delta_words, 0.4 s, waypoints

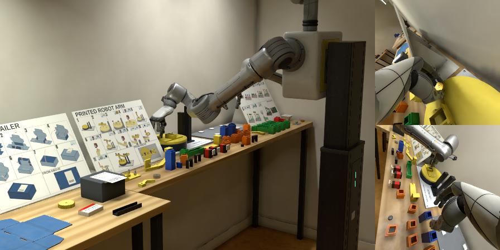R 229 412 2551, 0 100 0, -97 0 -22, 43, tips 14 21 134, 26 80 135, 7 80 135, -11 43 71. L -144 518 2327, 0 100 0, 71 0 71, 19, tips 16 -33 134, 26 -69 135, 6 -68 135, -11 -45 66. Base. Camera 604, 0 20 98, 100 0 0

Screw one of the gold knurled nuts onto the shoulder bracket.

R right 0 open 1t500500500i500500500m500501500r500500500 L left 1 cw 11 open 4t500502500i500498500m500497501r500501500 B500500500
